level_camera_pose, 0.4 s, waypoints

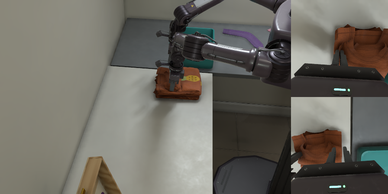R 118 1142 1589, -15 99 -2, 10 3 99, 23. L 119 1179 1406, -10 99 2, 10 -1 100, 3. Base. Camera 1245, -1 66 75, 100 1 0
R529785647485599498510503599023 L530795602490599502510499600003 B500500500

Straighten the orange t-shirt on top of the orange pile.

R518790644489599491510511599013 L530796601490599501510500600001 B500501500
